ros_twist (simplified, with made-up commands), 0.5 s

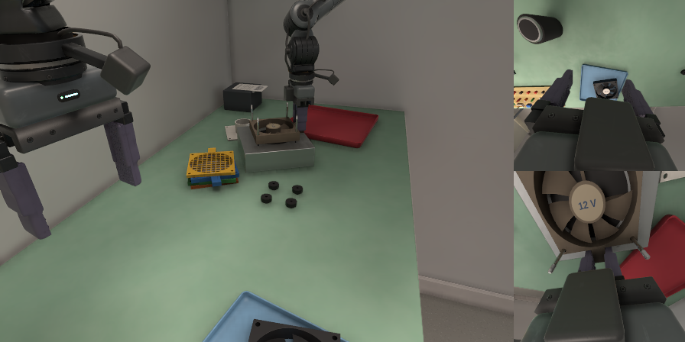R 334 -294 93, 0 0 -100, 67 -74 0, 22. L 251 390 269, 0 0 -100, 0 -100 0, 94. Base. Camera -49 531 453, 47 -73 -50, -84 -54 -2

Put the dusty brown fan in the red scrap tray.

right_twist: {linear: {x: -0.001, y: 0.000, z: 0.130}, angular: {x: 0.00, y: 0.00, z: 0.00}}
right_gripper: {position: 0.000}
left_twist: {linear: {x: 0.000, y: 0.000, z: 0.000}, angular: {x: 0.00, y: 0.00, z: 0.00}}
left_gripper: {position: 0.094}
cmd_vel: {linear: {x: 0.000, y: 0.000}, angular: {z: 0.000}}
